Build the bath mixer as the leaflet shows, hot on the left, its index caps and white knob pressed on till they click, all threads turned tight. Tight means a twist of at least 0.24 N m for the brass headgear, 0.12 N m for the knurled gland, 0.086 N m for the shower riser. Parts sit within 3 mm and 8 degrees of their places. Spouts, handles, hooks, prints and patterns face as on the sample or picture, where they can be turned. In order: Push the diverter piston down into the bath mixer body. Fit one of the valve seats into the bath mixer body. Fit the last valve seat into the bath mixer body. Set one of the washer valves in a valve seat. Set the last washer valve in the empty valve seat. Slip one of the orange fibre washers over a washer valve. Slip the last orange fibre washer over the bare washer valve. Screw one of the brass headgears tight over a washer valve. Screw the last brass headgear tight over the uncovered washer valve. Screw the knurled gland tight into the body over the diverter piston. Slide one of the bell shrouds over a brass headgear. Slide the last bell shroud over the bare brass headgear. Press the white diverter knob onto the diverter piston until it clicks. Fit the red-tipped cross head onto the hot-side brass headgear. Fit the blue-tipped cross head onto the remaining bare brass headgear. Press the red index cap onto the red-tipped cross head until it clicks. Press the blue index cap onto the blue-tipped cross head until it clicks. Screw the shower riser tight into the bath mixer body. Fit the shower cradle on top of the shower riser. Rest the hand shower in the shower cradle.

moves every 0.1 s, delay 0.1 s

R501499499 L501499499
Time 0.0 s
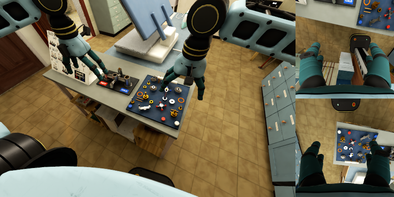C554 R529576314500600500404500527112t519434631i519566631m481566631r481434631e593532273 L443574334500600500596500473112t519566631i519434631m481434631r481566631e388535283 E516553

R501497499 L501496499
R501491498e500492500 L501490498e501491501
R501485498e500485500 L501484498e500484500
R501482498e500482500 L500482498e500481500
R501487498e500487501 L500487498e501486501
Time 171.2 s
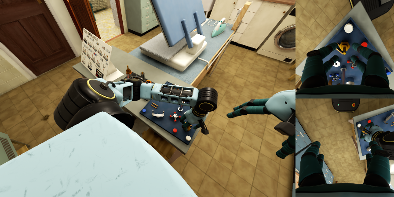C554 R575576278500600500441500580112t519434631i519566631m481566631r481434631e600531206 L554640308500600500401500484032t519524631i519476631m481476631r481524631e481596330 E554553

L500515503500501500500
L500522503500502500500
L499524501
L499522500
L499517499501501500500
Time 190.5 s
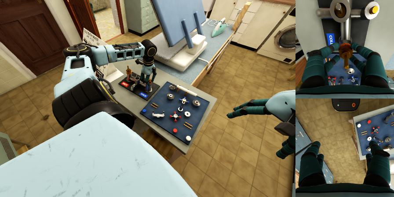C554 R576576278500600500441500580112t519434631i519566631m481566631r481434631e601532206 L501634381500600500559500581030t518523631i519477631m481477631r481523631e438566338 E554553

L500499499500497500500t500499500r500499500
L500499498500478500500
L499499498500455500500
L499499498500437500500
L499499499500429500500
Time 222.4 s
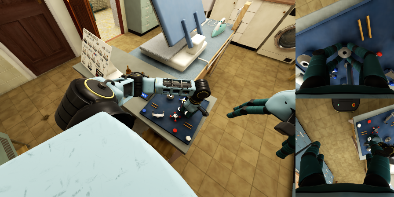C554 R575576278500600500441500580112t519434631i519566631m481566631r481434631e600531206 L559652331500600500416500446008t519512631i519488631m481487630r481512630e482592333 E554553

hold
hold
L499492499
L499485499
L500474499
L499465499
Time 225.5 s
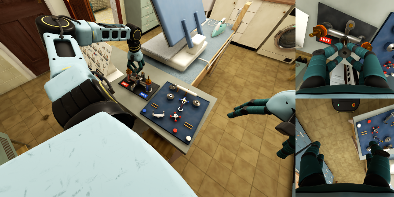C554 R576576278500600500441500580112t519434631i519566631m481566631r481434631e601532206 L482620392500600500596499473008t519512630i519488630m481488630r481511630e433544336 E554553

L499499498
hold
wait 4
L499498497
hold
hold
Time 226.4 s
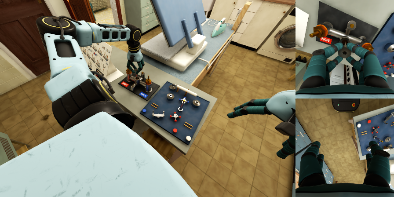C554 R576576278500600500441500580112t519434631i519566631m481566631r481434631e601531206 L482620392500600500596500473008t519512630i519488630m481488630r481511630e433544336 E554553

hold
hold
L500506498
L501514498
L500520498
L500523498
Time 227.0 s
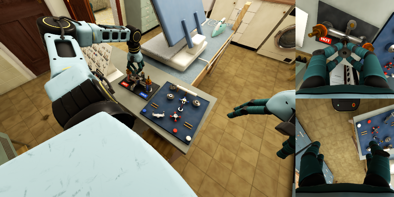C554 R576576278500600500441500580112t519434631i519566631m481566631r481434631e601531206 L482622391500600500596500473008t519512630i519488630m481488630r481511630e433545336 E554553

L500523498
L500521498
L500517498
L499512498
hold
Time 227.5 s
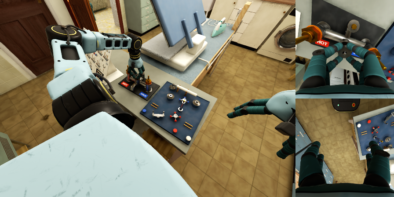C554 R576576278500600500441500580112t519434631i519566631m481566631r481434631e601531206 L482632391500600499596500473008t519512630i519488630m481488630r481511630e434551337 E554553

L499502498
hold
hold
L499500498500522500500
L499500498501545500500
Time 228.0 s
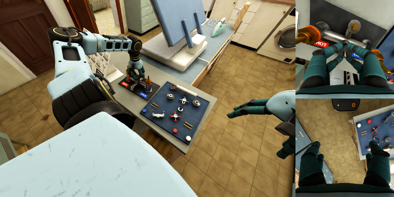C554 R576576278500600500441500580112t519434631i519566631m481566631r481434631e601531206 L482633391500600500595500468008t519512630i519488630m481488630r481511630e434551337 E554553

L499500498501562500500
L500500498500568500500
L500500498500569500500
L500500498500570500500
L500500498500570500500
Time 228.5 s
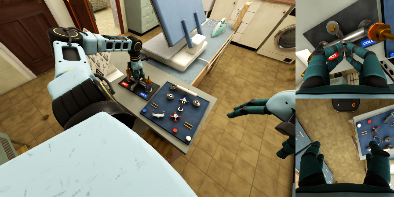C554 R576576278500600500441500580112t519434631i519566631m481566631r481434631e601532206 L482634392500600500529500404007t519512630i519488630m481488630r481511630e434552338 E554553

L500500498500570500500
L500500498500570500500
L499500498500570500500
L500500498500570500500
L500500498500570500500
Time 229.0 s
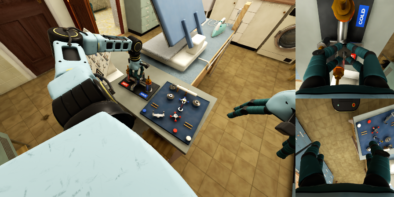C554 R576576278500600500441500580112t519434631i519566631m481566631r481434631e601532206 L482634392500600500442500419007t519512630i519488630m481488630r481511630e434551338 E554553

L500500498500570500500
L500500498500570500500
L500500497500570500500
L500500497500570500500
L500500497500570500500
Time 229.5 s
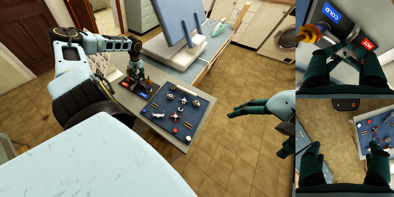C554 R576576278500600500441500580112t519434631i519566631m481566631r481434631e601532206 L482634392500600500401500517007t519512630i519488630m481488630r481511630e434551337 E554553

L500500497500570500500
L499500497500570500500
L499500497500569500500
L499500498500569500500
L499500498500570500500
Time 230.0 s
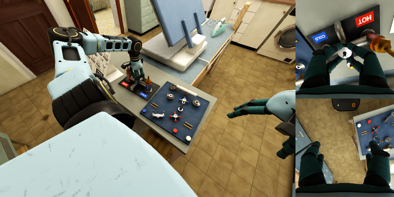C554 R576576278500600500441500580112t519434631i519566631m481566631r481434631e601531206 L482634391500600500453500588007t519512630i519488630m481488630r481511630e434551337 E554553

L499500498500570500500
L499500498501566500500
L499500498501547500500
L499500498500526500500
hold
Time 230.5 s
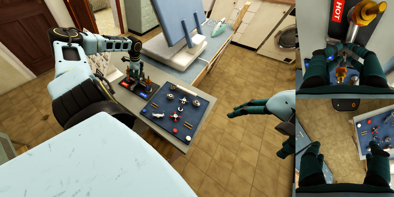C554 R575576278500600500441500580112t519434631i519566631m481566631r481434631e601531206 L482634392500600500541500591007t519512630i519488630m481488630r481511630e434552338 E554553

hold
hold
hold
L499499498
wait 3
Lt500495498i500509496m500508496r500493497
Lt500499500i500502500m500501500r500499500
Lt500502500i500498500m500498500r500502500
Lt500503500i500496500m500496500r500503500
Lt500504500i500495500m500495500r500504500
